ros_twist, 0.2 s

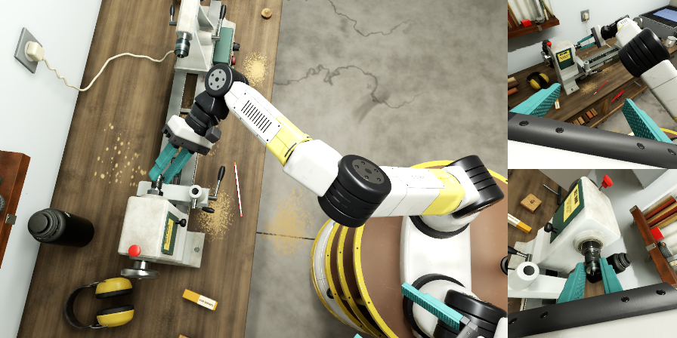R 803 -91 290, 52 73 -44, 60 5 80, 27. L 345 145 505, 67 -46 -58, -67 -72 -20, 110. Camera 565 103 1176, 3 -26 -97, -99 -12 0

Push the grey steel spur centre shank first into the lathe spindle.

right_twist: {linear: {x: -0.001, y: 0.006, z: 0.000}, angular: {x: 0.00, y: 0.00, z: 0.00}}
right_gripper: {position: 0.041}
left_twist: {linear: {x: 0.000, y: 0.001, z: 0.000}, angular: {x: 0.00, y: 0.00, z: 0.00}}
left_gripper: {position: 0.110}
